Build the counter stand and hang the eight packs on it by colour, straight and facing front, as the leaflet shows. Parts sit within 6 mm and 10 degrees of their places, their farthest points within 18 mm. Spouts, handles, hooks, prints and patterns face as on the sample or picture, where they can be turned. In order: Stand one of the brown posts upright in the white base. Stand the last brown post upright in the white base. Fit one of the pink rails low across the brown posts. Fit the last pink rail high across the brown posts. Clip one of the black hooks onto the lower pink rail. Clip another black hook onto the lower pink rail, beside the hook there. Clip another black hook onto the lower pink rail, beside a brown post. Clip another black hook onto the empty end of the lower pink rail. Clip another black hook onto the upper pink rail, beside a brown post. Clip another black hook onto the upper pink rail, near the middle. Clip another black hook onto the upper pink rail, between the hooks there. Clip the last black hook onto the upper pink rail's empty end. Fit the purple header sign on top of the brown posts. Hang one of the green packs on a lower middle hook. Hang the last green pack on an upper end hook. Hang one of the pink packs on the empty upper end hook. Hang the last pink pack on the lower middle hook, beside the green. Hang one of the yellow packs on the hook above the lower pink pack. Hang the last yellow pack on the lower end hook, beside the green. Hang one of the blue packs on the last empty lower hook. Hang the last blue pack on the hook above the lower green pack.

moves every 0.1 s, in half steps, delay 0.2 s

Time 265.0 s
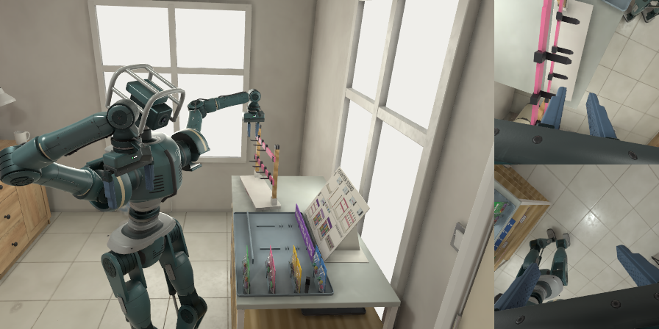C522 R431612445500600500448500415110e365592444 L513649695499600501402499478030e443611676

B543474500
B533480500
B520487500
hold
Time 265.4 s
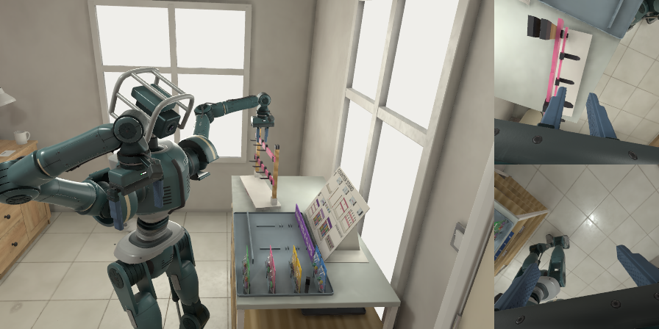C522 R441613425500600500448500415110e375592425 L524649675499600502402499478030e453611657

hold
hold
hold
hold
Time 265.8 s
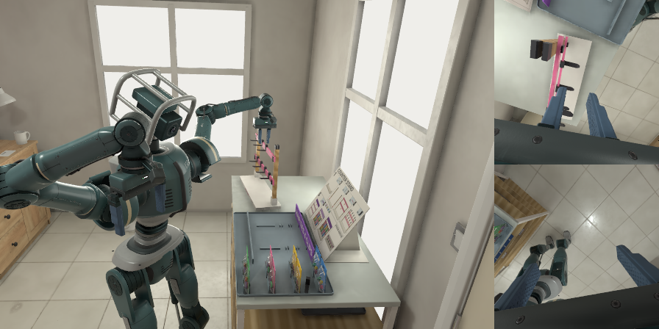C522 R441612424500600500448500415110e375592423 L524650674499600501402499478030e454611655

hold
hold
hold
hold
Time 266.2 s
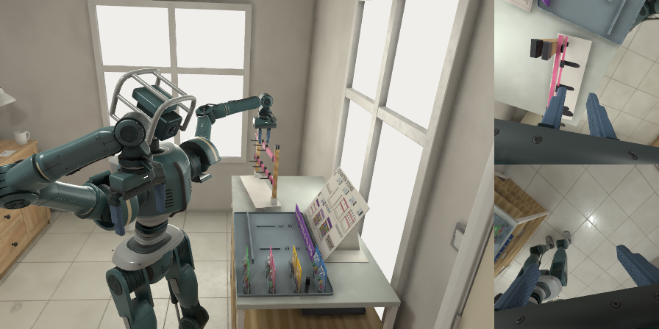C522 R442612424500600500448500415110e375592423 L524650674499600501402499478030e454611655

L501500498500500500504
L502504489500504500500
L504510479500508500500
L510518459500516500500
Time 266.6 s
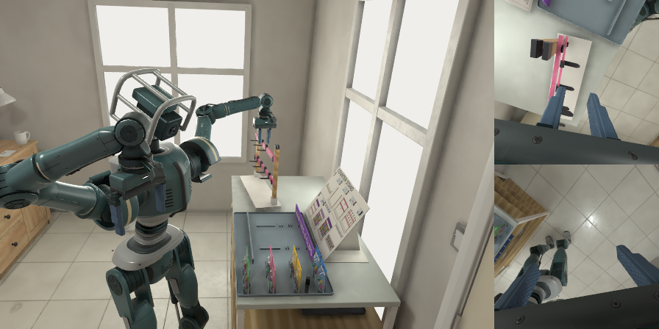C522 R442612424500600500448500415110e375592423 L524650673499600501402499479034e454611655

L516526439500522500496
L521534421500530500500
L524538408500534500500
L525540404500536500500
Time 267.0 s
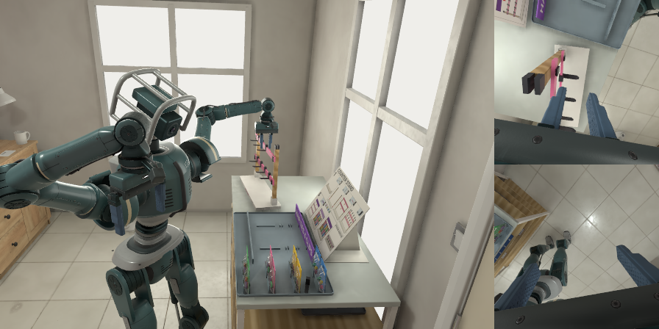C522 R442612424500600500448500415110e375592423 L527655661499600502400499495030e454613655

L523542403499536502500
L523542403499536502500
L525540404498536499500
L525540404498536499500
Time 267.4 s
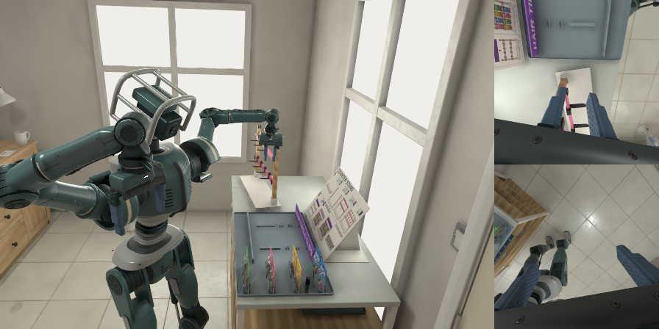C522 R442612424500600500448500415110e375592423 L532664641499600502402498521030e460615656

L524540406500534500500
L525542404500536500500
L526542402500536500500
L525540404499536502500
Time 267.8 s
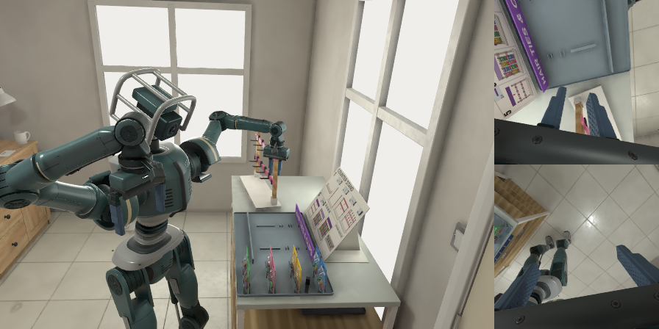C522 R442612424500600500448500415110e375592423 L538673620499600502411498546030e473619655

L525540404497536501500
L525542404498536499500
L525542404500536500500
L525540404500534500500
